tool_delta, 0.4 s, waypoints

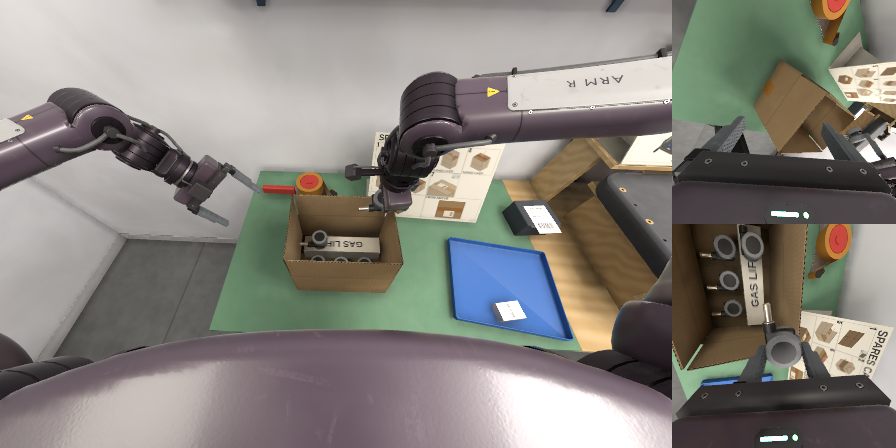R 121 428 348, 2 94 35, -8 -34 94, 49. L -239 443 337, 58 82 -2, 72 -50 48, 110. Base. Head 0 57. Camera 1487, 0 84 54, 100 0 0

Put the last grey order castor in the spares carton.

R577485555517501513490 L500500500 B500500500 E501500
